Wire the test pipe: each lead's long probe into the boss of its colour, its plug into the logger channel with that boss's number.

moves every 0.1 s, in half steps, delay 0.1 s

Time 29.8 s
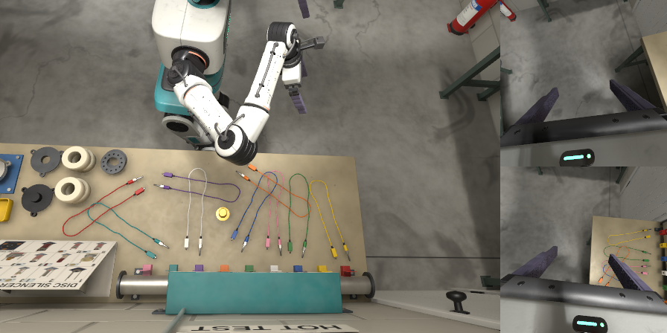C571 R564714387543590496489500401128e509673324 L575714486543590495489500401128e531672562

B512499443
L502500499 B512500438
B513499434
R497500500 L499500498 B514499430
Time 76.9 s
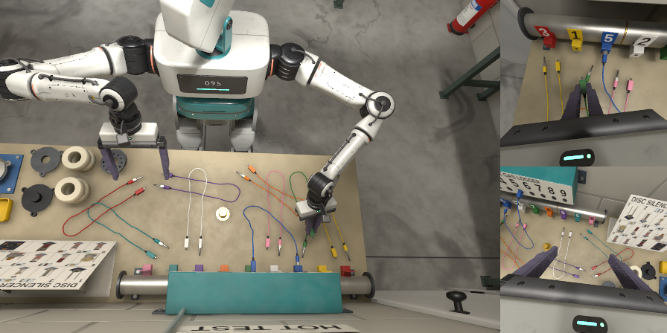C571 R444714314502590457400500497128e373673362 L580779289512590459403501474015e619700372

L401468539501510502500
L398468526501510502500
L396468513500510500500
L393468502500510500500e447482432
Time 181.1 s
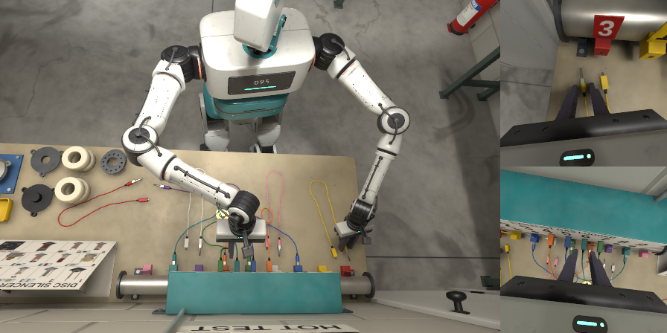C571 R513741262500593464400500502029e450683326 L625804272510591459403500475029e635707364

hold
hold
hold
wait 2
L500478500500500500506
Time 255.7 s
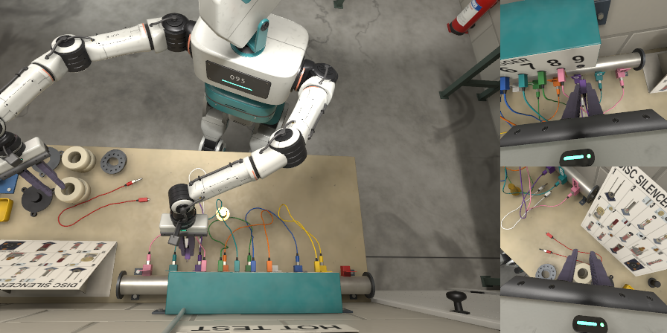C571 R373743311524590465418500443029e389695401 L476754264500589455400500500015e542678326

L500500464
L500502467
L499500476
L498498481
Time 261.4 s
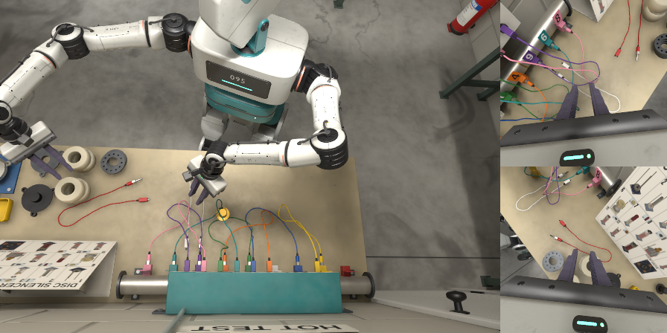C571 R374749327530591470428500430029e385698414 L478763312470592474435500576029e566668322

R500508520500494500500 L504532573502536499500
R500508520500494500500 L502530574502536499500
R501508517500494500500 L503532576502538496500
R499506516500494500500 L503532576502538496500
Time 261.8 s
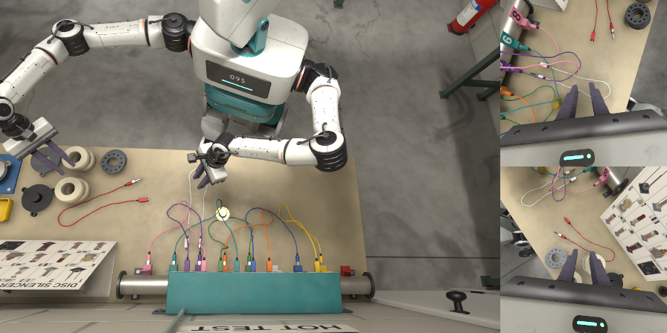C571 R374750331531590471431500427029e384699418 L479770329465593485460500592029e566670321

R501504514500494500500 L502532574502538499500
R501504514500496500500 L502532572502538499500e479512499
R501504514500496500500 L503530566500534497500
R500504513 L504532555500528497500
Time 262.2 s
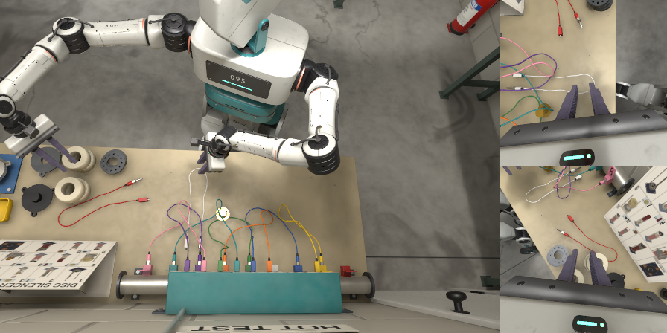C571 R375752335532590472435500424029e384700421 L480777346464593496491500600029e560674321

R500504510502496499500 L503538536502518499500
R502504509 L500538520502510499500
R502504509500498500500 L501532507
R499504508500498500500 L501522502
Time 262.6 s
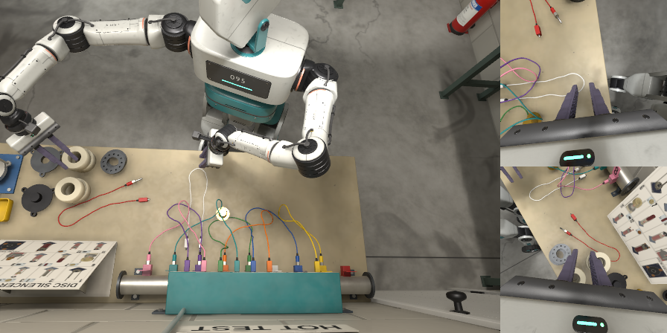C571 R375752337533590473436500423029e383700423 L480785352465594500500500600029e557679320

R499502506500498500500 L500514500
R501502504500498500500
R501502504 L500502500
R501502504
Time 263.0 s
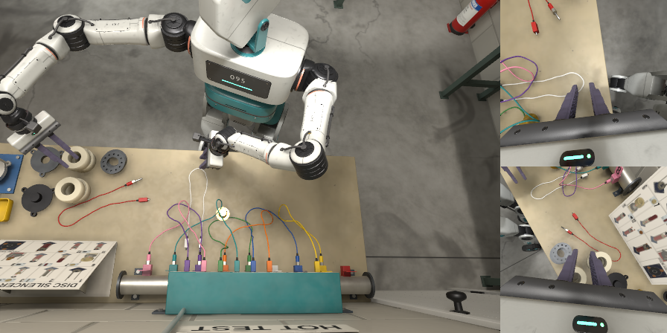C571 R375753338533590474437500422029e383700423 L480787352465594500500500600029e556681319

hold
hold
hold
L492514499498504501493
L482530499498506501500
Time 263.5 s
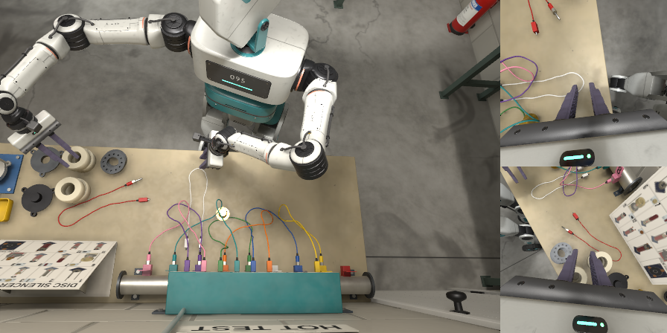C571 R375753339533590474437500422029e383700424 L480787352465594500500500600029e556681319

L476542498500508500500e471528502
L476548498500508500500e470530503
L480550500500508500500
L487548500
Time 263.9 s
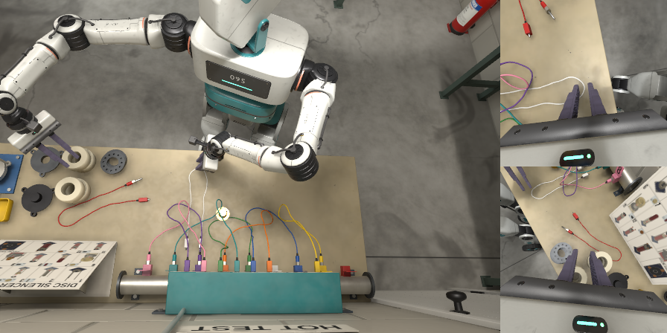C571 R375753339533590474437500422029e383700424 L475797352465594502506500600022e549689320

L493538501
L499526498
L502514499
R500500500
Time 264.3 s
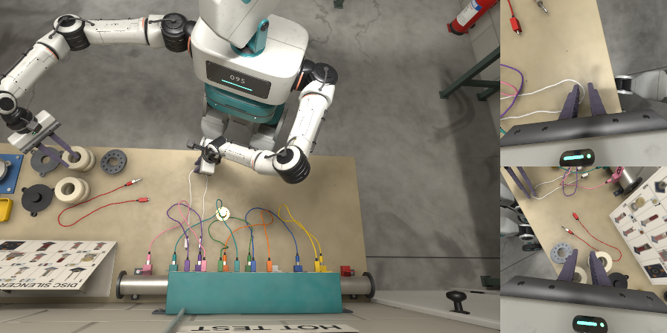C571 R375753339533590473437500422029e383700424 L474804352465594503508500600022e548694320

L500506500500500500478
hold
hold
hold
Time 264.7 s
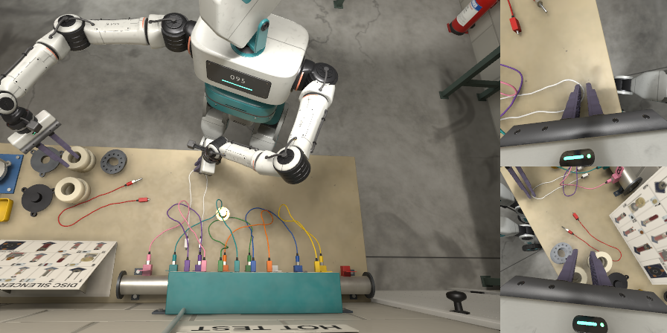C571 R375753339533590473437500422029e383700424 L474804352465593503508500600004e548694320

hold
hold
L501488514
L502468532
L500448543500502500500
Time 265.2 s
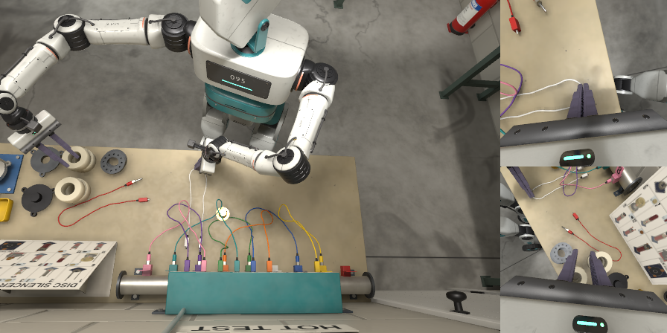C571 R375753339533590474437500422029e383700424 L474802354465594503507500600002e548693320

L500438543e490454510
L501432537500502500500e494446512
L499430531500504500500
L497428525
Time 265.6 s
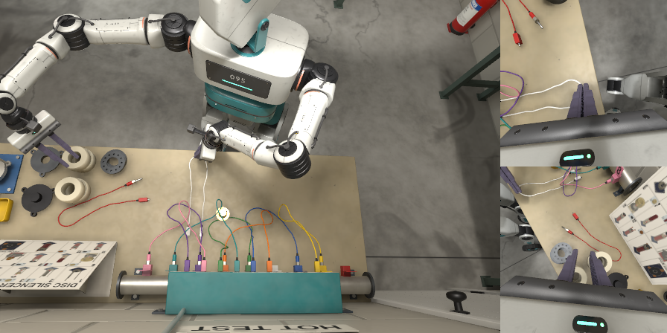C571 R375753339533590473437500422029e383700424 L474790362464593503509500600002e547685322

L496426521500504500500
L496428518502506499500
L495428514502506499500e517454512
L496430508500506500500e519458511
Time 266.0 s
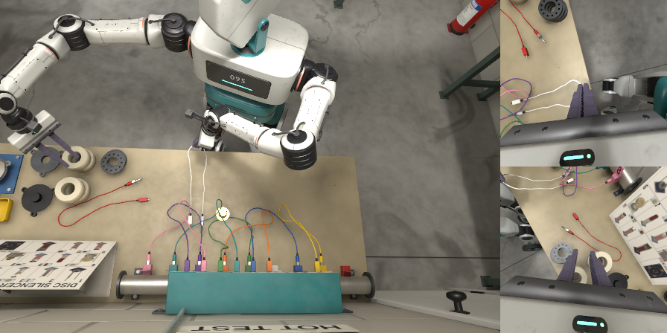C571 R375753339533590474437500422029e383700424 L474774367465594504512500599002e549674324

L496432505500506500500e522466508
L498432501500506497500
L496434498500504497500
L496434498500504497500
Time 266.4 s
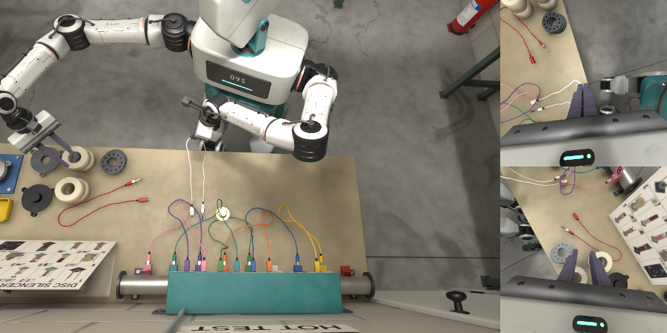C571 R375753339533590474437500422029e383700424 L473758368466594505516500599002e554666326

L498434497499506498500
L499434496500506500500
L498434494502506499500e518482507
L499432493500508497500
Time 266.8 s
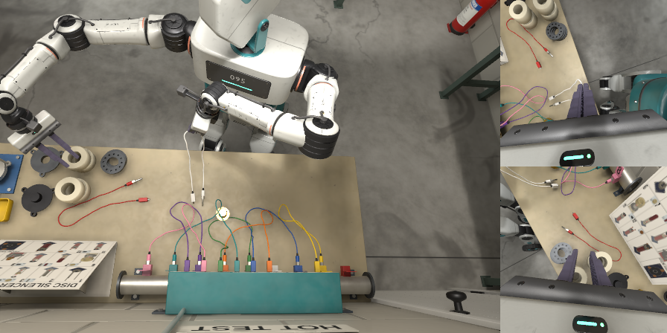C571 R375753339533590474437500422029e383700424 L473742367467594507521500598002e559661327

L498430491499508498500
L500428487499508498500
L502426483499510498500
L504426482500510497500e511486507
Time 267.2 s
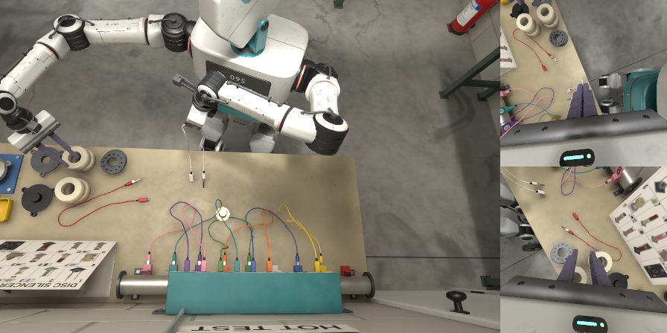C571 R375753339533590474437500422029e383700424 L473728365469595508526500596002e561659328

L502428483500510497500e505484509
L502436483499510498500e502486509
L502446486499508498500
L503462490499504498500
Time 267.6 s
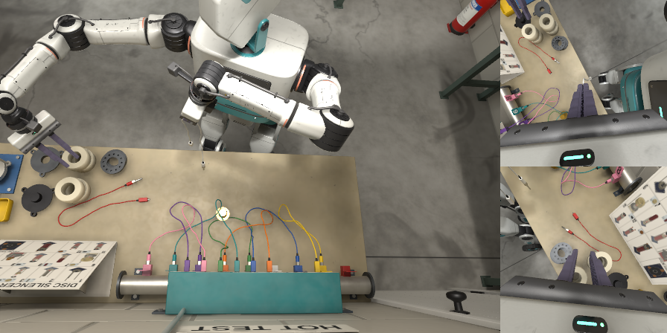C571 R375753339533590474437500422029e383700424 L473712362471595510534500594002e563656329

L501476494499502498500
L499486496500502500500
L500490497500502500500
hold
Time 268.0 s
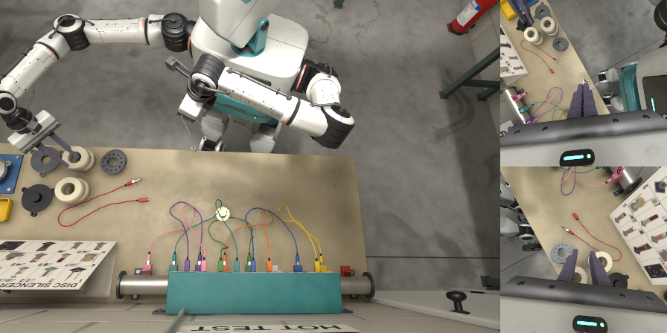C571 R375753339533590474437500422029e383700424 L474706360472595511537500593002e563655330

hold
hold
hold
hold
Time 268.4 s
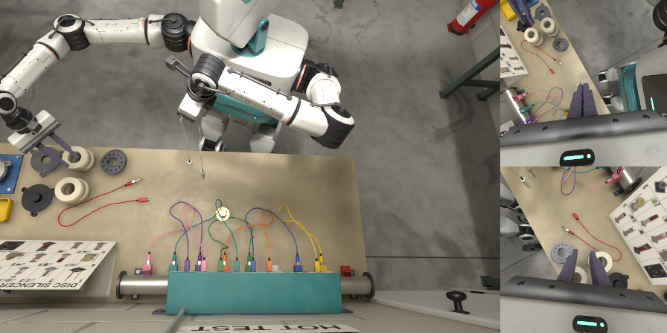C571 R375753339533590474437500422029e383700424 L474705360472595511537500593002e563655330

hold
hold
B500500505
B500500517
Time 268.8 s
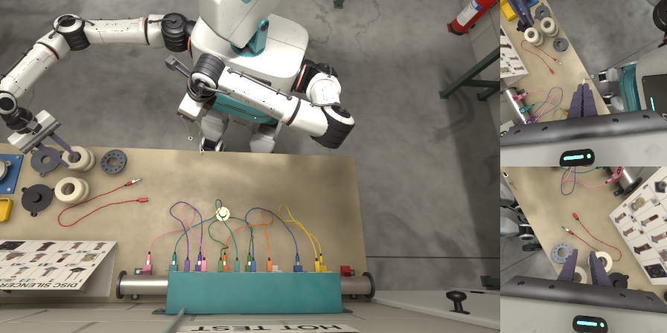C571 R375753339533590474437500422029e383700424 L474705360472595511537500593002e563655330

B500500531
R502500496500498500500 B500500544
B500500555
R503500498 L502500499 B500500564
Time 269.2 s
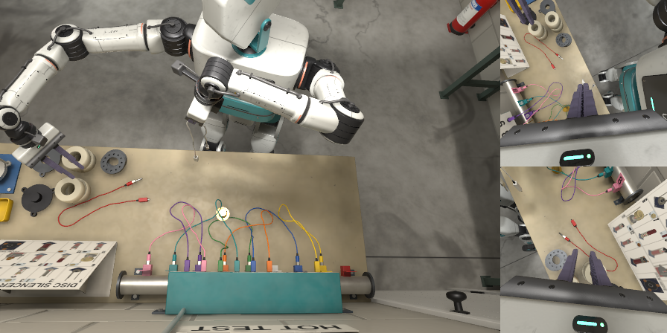C571 R385753323537590477447500415029e385700405 L481705355471595508527500596002e574655337

L502500499 B500500570
B500500572
B500500570
B500500565
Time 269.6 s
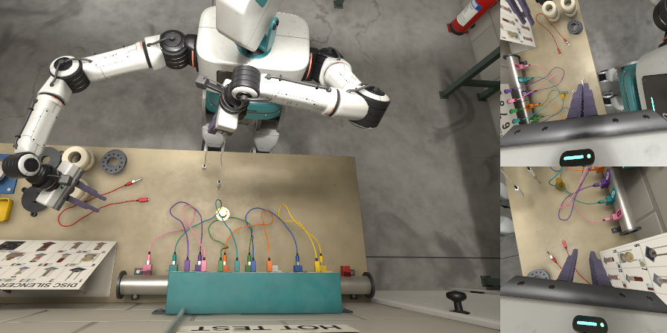C571 R406753299540590485464501407029e389700383 L494705348470595502508500600002e588655346

B500500558
B500500549
B500500536
R498500501 B500500522
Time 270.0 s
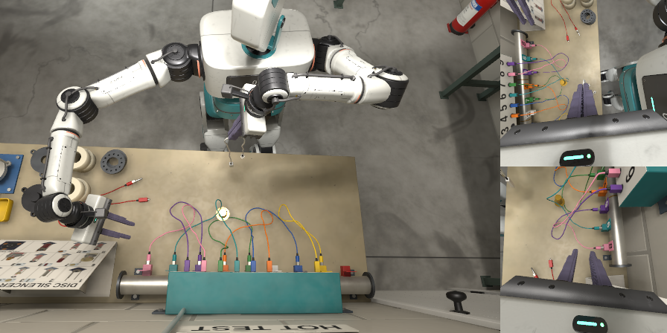C571 R431753280542590492481501402029e399700359 L508705345470595497490500600002e601655360

R496500501
R494500502 L496500501
hold
hold
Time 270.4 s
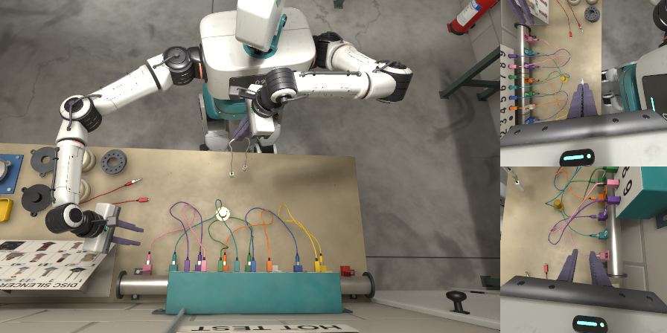C571 R436753277542590494485500401029e401700355 L511705344471595496486500599002e603655363

hold
R500500500
hold
hold
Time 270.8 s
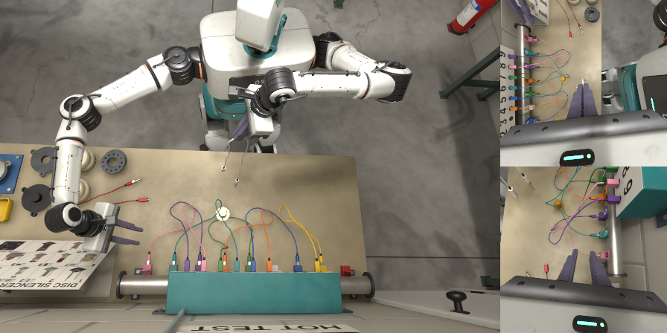C571 R436753277542590494485500401029e401700355 L511705344471595496486500599002e603655363

hold
hold
hold
hold
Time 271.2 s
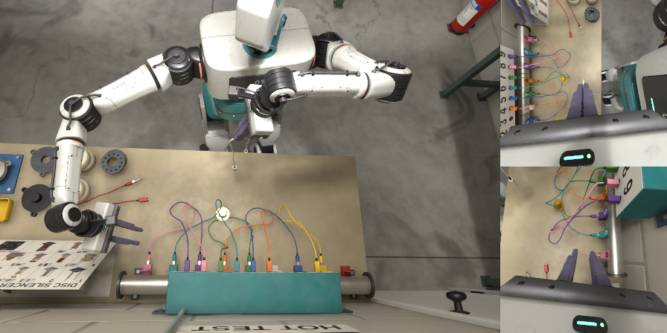C571 R436753277542590494485500401029e401700355 L511705344471595496486500599002e603655363

hold
hold
hold
hold
